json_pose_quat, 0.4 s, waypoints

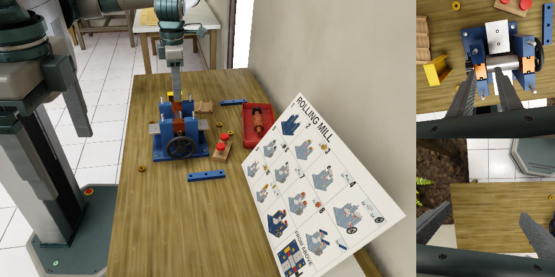R 368 -476 1139, 0 0 -100, 0 100 0, 128. L 479 -7 993, 0 0 -100, 17 -99 0, 34. Base. Camera 593 -789 1424, -1 79 -62, 100 2 0
{"right": {"position": [0.368, -0.476, 1.139], "rotation": [0.001, 0.001, -1.000, -0.001], "gripper": 0.128}, "left": {"position": [0.479, -0.007, 0.993], "rotation": [0.000, -0.997, -0.083, 0.000], "gripper": 0.034}, "base": [0.000, 0.000, 0.000]}

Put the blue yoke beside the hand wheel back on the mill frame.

{"right": {"position": [0.368, -0.477, 1.139]}, "left": {"position": [0.530, -0.107, 1.034], "rotation": [0.002, -0.996, -0.088, 0.000], "gripper": 0.037}, "base": [0.000, 0.001, 0.000]}
